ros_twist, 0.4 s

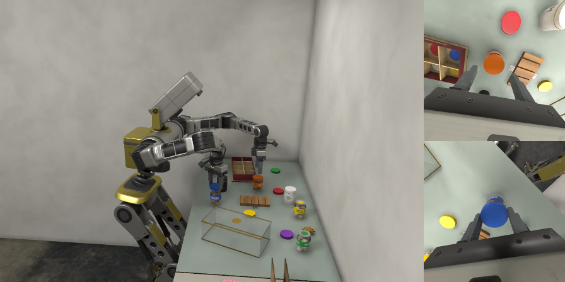R 316 15 106, 0 -1 -100, -88 48 -1, 55. L 502 217 134, 0 0 -100, 29 -96 0, 72. Base. Camera 680 -1537 938, -23 91 -35, 97 25 2

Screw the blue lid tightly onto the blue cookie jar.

right_twist: {linear: {x: 0.001, y: 0.006, z: -0.056}, angular: {x: 0.02, y: 0.01, z: -0.07}}
right_gripper: {position: 0.045}
left_twist: {linear: {x: 0.000, y: 0.000, z: 0.000}, angular: {x: 0.00, y: 0.00, z: 0.00}}
left_gripper: {position: 0.072}
cmd_vel: {linear: {x: 0.000, y: 0.000}, angular: {z: 0.000}}
